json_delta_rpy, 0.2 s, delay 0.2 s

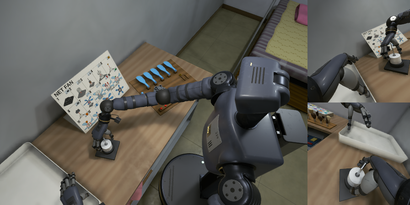R 620 -24 79, -24 19 -95, 58 82 2, 73, tips 14 3 124, 24 91 125, 7 90 125, -10 40 65, -21 39 60. L 668 213 151, 16 -54 -82, -67 55 -50, 96, tips 15 12 123, 21 -106 124, 4 -106 125, -13 -107 122, -28 -104 102. Base. Camera 358 361 1088, 2 -57 -82, -99 -11 5

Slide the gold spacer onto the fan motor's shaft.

{"right": {"position": {"x": 0.3, "y": 0.0, "z": 34.7}}}
